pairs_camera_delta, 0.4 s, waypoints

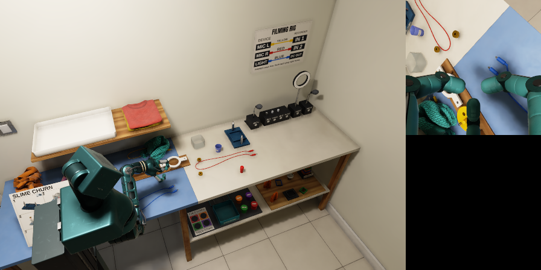R -213 208 1572, 52 34 78, -64 76 9, 24, tips 0 -21 137, 17 10 136, -18 10 136. Base. Camera 2196, -2 -73 -68

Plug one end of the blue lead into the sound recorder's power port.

position x=+2 y=+67 z=+62 rotation rx=-0.1 ry=+0.0 rz=+0.0 grip=+1 thumb thumb_x=+0 thumb_y=+0 thumb_z=-1 index index_x=+0 index_y=+0 index_z=+0 middle middle_x=+0 middle_y=+0 middle_z=+0 | base forward=+0 left=+0 turn_left=+0.0
